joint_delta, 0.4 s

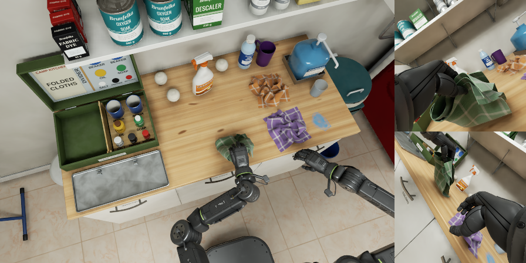R joints 72 94 -77 129 78 -27 12, 462 -287 1002, 32 19 -93, 80 47 37, 37, tips 13 15 105, 17 64 105, 3 65 105, -10 65 102, -23 66 92. L joints 53 10 -59 108 -13 -78 66, 586 -62 1044, 65 -20 -73, -75 -1 -66, 1, tips 13 -30 106, 18 -44 106, 4 -43 107, -11 -40 103, -23 -40 92. Torso joints 691. Base. Camera 307 209 2077, 35 -11 -93, -28 -96 1

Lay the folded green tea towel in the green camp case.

R500500500501498500501501t500499500i500500500m500500500r500500500l500500500 L687537508406826476478499t504463482i498519492m500511494r501502499l500500500 B500500500
